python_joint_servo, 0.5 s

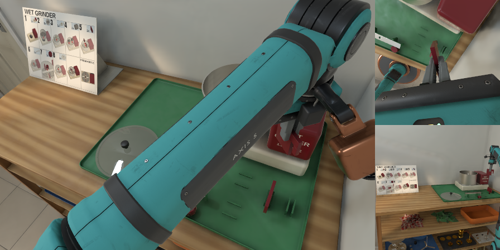R joints 6 8 71 1 99 119, 728 -71 262, 4 1 -100, 82 -57 2, 7. Base. Camera 383 -163 667, 43 50 -75, 67 -74 -10
arm.servo_j([0.111, 0.143, 1.240, 0.018, 1.719, 2.070])
arm.gripper.move(0.007)
base.move(0.000, 0.000, 0.000)

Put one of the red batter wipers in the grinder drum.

arm.servo_j([0.028, 0.193, 1.159, 0.001, 1.784, 1.404])
arm.gripper.move(0.000)
